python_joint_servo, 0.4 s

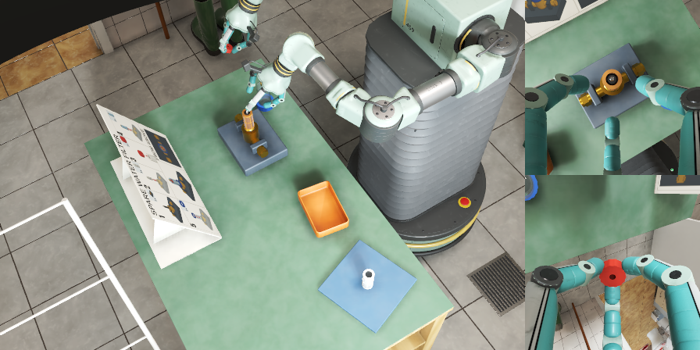R joints 115 56 -111 113 -132 87 -110, 557 -327 227, 49 -11 -87, 69 -57 46, 22, tips 0 -19 146, 17 10 146, -16 9 146. L joints 90 7 -80 89 -145 95 -36, 588 -105 223, 47 -28 -84, -8 -96 27, 55, tips 0 36 147, 31 -18 146, -31 -18 146. Torso joints 343. Camera 1020 938 1603, -20 -50 -84, -87 49 -9
right.servo_j([2.012, 0.986, -1.946, 1.977, -2.298, 1.525, -1.919])
right.gripper.move(0.022)
right.move_thumb(0.000, -0.019, 0.146)
right.move_index(0.017, 0.010, 0.146)
right.move_middle(-0.016, 0.009, 0.146)
left.servo_j([1.577, 0.118, -1.398, 1.561, -2.526, 1.656, -0.629])
left.gripper.move(0.055)
left.move_thumb(0.000, 0.036, 0.147)
left.move_index(0.031, -0.018, 0.146)
left.move_middle(-0.031, -0.018, 0.146)
torso.move(0.343)

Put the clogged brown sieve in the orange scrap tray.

right.gripper.move(0.007)
right.move_thumb(0.000, -0.009, 0.142)
right.move_index(0.007, 0.003, 0.141)
right.move_middle(-0.008, 0.002, 0.142)
left.servo_j([1.541, 0.102, -1.410, 1.516, -2.541, 1.615, -0.636])
left.gripper.move(0.056)
